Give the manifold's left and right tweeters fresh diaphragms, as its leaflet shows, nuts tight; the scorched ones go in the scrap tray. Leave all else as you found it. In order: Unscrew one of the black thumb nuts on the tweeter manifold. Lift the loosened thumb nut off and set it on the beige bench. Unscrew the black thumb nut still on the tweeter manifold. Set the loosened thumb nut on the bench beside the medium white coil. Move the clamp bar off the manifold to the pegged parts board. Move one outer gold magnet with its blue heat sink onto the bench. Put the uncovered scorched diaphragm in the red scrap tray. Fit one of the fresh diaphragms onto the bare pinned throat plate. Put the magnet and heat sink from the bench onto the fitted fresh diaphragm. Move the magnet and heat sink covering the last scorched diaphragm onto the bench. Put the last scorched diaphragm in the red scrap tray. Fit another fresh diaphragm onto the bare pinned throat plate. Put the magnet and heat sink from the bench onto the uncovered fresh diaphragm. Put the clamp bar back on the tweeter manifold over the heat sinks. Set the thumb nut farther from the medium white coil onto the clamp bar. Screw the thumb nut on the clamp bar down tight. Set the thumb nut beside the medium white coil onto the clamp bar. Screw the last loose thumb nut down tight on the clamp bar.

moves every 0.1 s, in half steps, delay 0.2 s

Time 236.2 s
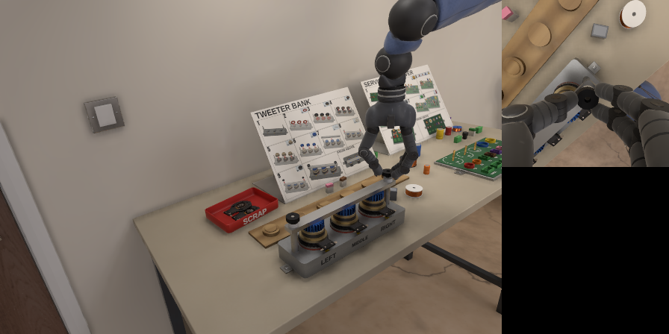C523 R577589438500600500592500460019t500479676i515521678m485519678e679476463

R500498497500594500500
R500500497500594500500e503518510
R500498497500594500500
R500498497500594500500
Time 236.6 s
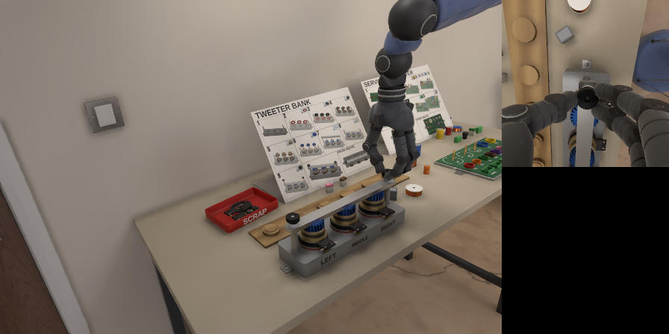C523 R577589438500600500535500406018t500479676i515521678m485519678e680480465

R500500497500592500500e503518508
R502498496502590499500
R501498494502590499500e500488493
R499500496500588500500e503480490
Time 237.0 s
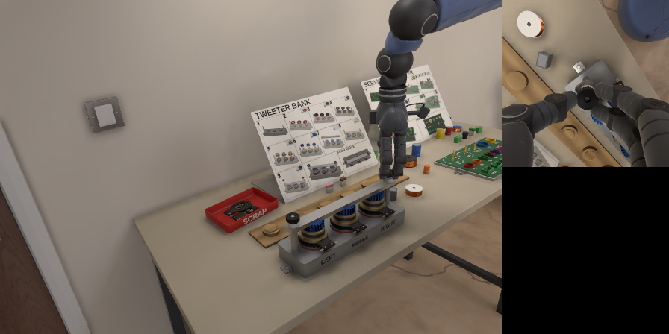C523 R577589438500600500466500406019t500479676i515520678m485519678e680482467

R501498494500586500500
R501498494500588500500e503514508
R499500496500592500500
R499498496500592500500e501516509
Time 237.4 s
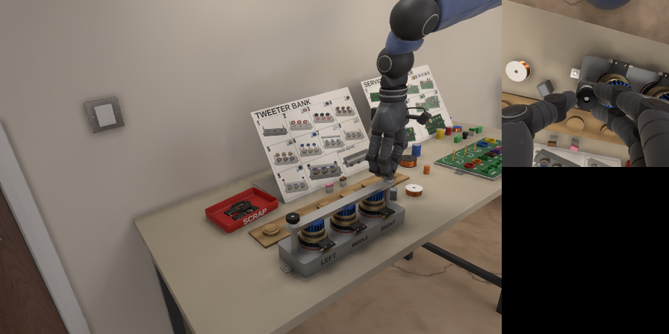C523 R578589438500600501419500441019t500478676i515520678m485519678e680480465

R501498494500590500500e503500500
R500500493500588500500e501482492
R498498494500588500500
R498498494500592500500e501510504
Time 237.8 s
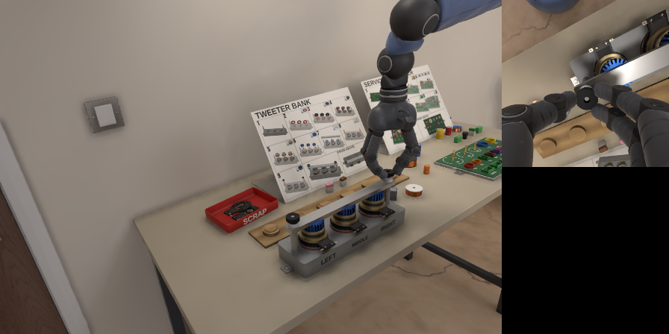C523 R578589438500600500400500506018t500478676i515520678m485519678e680481466

R499500496500578500500
R499498496500542500500
hold
hold
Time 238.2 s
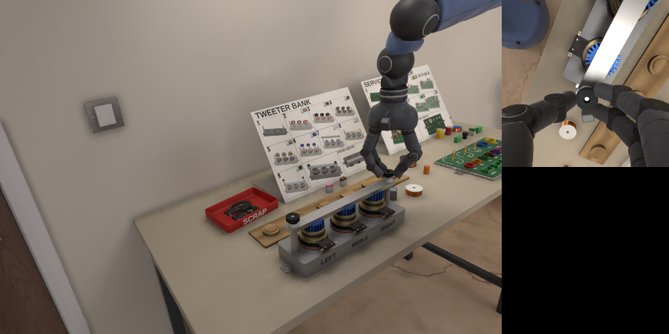C523 R578589437500600500422500563019t500478676i515520678m485519678e680481466

Rt500509497i500494498m500495498e502492496
Rt500504499i500498499m500498499e501482492
Rt500499500i500501500m500501500e501482492
R499500496500494500500t500498500i500502500m500502500e501486492
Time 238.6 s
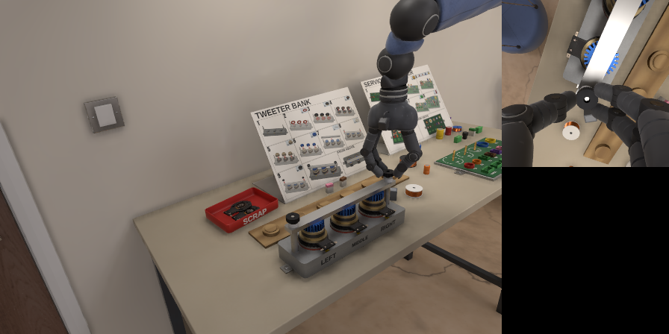C523 R578589437500600500422500563019t500478676i515520678m485519678e680478465

R498502497500460500500t500497500i500503500m500503500e503488493
R498502497500424500500t500496500i500504500m500503500
R500500497500408500500t500493500i500506500m500507500e502490496
R500498497500406500500
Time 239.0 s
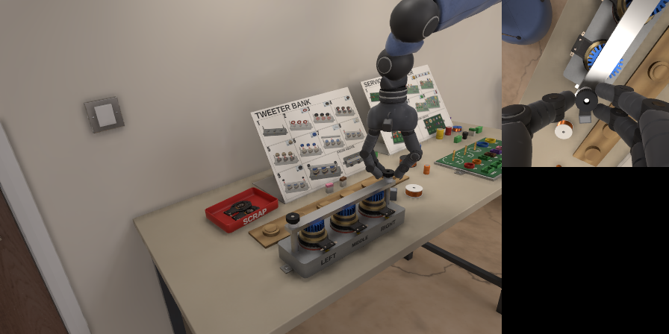C523 R578590437501600500407500538026t500474677i515523678m485522678e679475463

R500496500500406500500t500497500e506488495
R499498498498406501500
R499498498498408501500t500501500e503488493
R500498500500410500500
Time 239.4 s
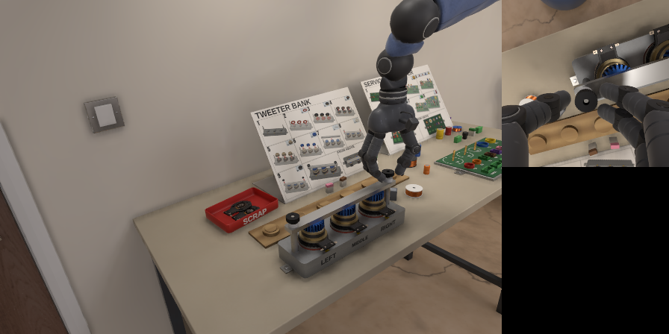C523 R578590438500600500403500476036t500469677i515528678m485528678e679473461

R499496498501412502500e502504503
R499498496501412502500
R499498498500410500500
R499496498500408500500e497486490
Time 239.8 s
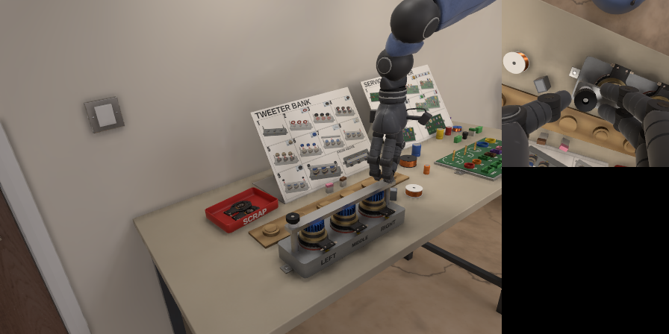C523 R578590438500600500441500420035t500470677i515528678m485528678e680471460

R498496497500406500500
R499496496500406500500e499486491
R498498497500406500500
R498498497500406500500e496486491
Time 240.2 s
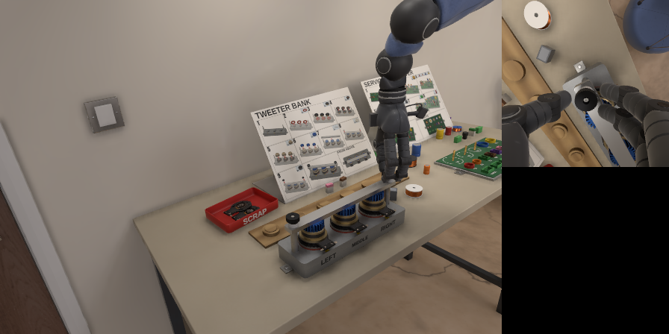C523 R577590438500600500516500401035t500470677i515528678m485528678e679467458

R498498497501406502500
R499496496501408502500e500486490
R499496496500408500500
R499496496500406500500e496484488
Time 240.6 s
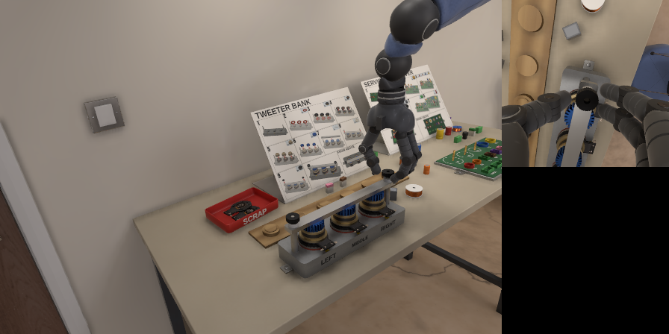C523 R577590438500600500571500430035t500470677i515528678m485528678e678464456

R499498496500406500500
R499498496498406501500e496484488
R501498494498406501500
R501496494500404500500e497482485
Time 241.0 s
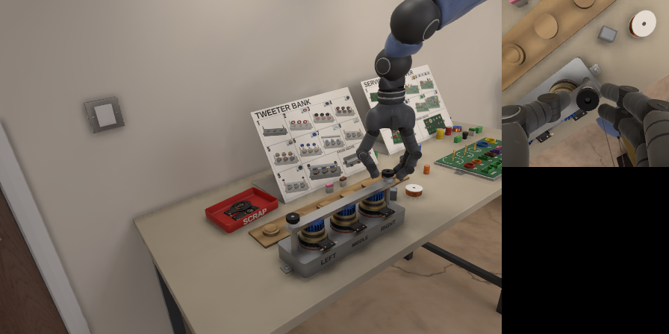C523 R577590437500600500600500494035t500470677i515528678m485528678e677460453

R502498496500402500500
R499496496500402500500e495482486
R500498497500402500500
R502498496498402501500e497482485
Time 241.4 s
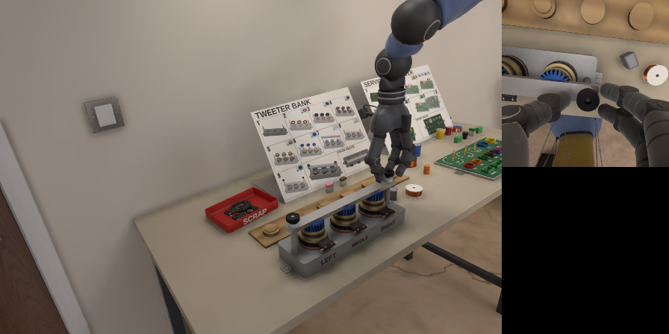C523 R577590437501600500572500570035t500470677i515528678m485528678e675454448

R502498496498402501500
R502496496501404502500
R502498496501410502500e496484484
R500496497500444500500
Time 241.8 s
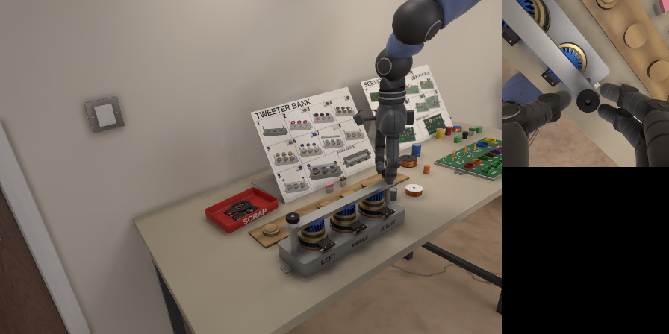C523 R577590437501600500514500599035t500470677i515528678m485528678e675451445

R499496498500482500500
R499498498500498500500
hold
Rt500504500i500497500m500496500
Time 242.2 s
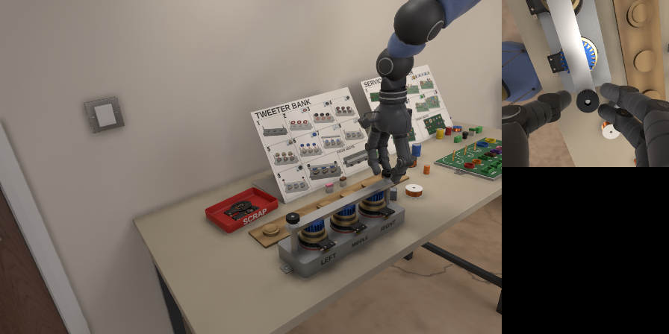C523 R577590437500600500480500598035t500470677i515528678m485528678e674448442

R499496496t500512500i500489500m500488500e504512512
Rt500512500i500489500e507520520
Rt500503499i500498499m500497499e508522521
Rt500512494i500493496m500490495e505522521
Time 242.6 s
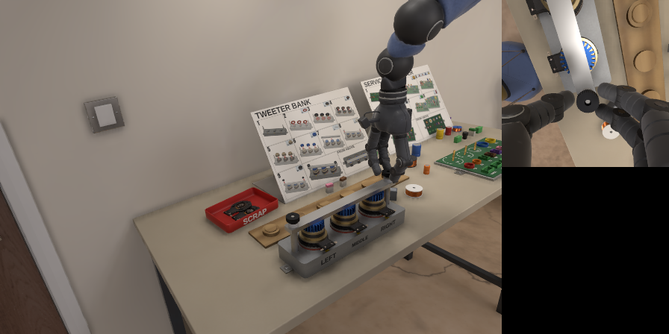C523 R577590437500600500480500598023t500477677i515522678m485523678e674449443

R500498497t500523488i500485493m500482492e505522521
R500498497500508500500t500526487i500482493m500480492e507530527
R499496498500540500500m500480493e509538533
R499496498500574500500
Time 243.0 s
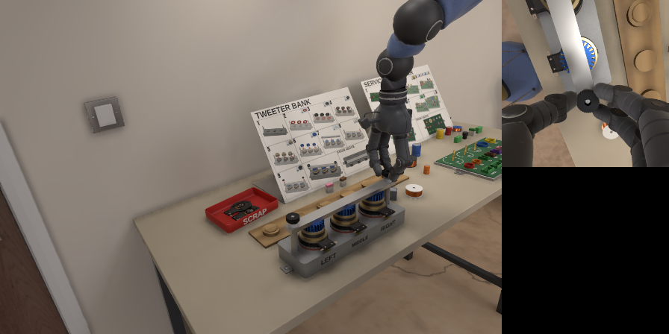C523 R578590437500600500481500598018t500480675i515519676m485521677e676453447

R499496498500590500500t500526487i500482493m500479492
R499496498502594499500t500530485i500479492m500477490
R499496498502594499500t500535481i500475489m500473488e501520514
R499496498500594500500
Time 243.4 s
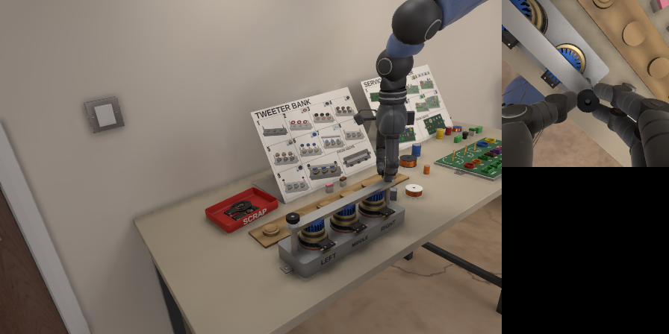C523 R577590437500600500535500594017t500480675i515519676m485520677e677460452

R499496498500594500500i500475489e505520514
R502496499500594500500
R500494497500594500500
R502496499500594500500e503520515
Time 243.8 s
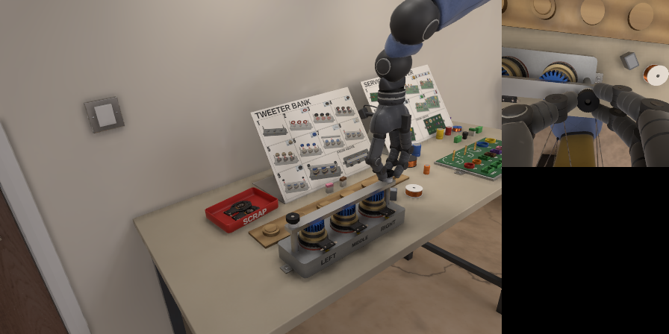C523 R577590437500600500588500547016t500480675i515519676m485519677e678464455

R502496499502594499500
R500496497502594499500
R502496496500594500500e507520513
R502496496500592500500
